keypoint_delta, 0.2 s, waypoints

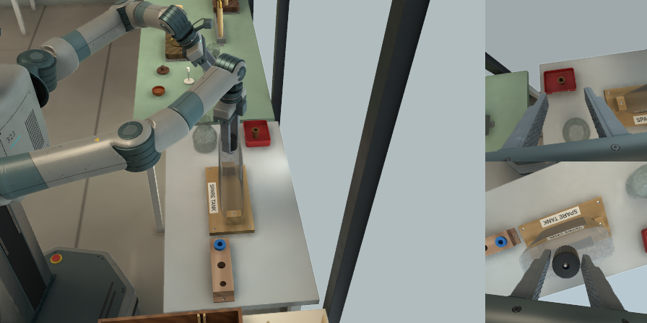R -27 1013 1143, 0 100 0, 38 0 93, 51. L -63 973 1422, 54 84 6, 11 0 -99, 61. Camera 1272, 1 69 72, 100 -1 0

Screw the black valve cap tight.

R500500500543500497456500503 L500500500
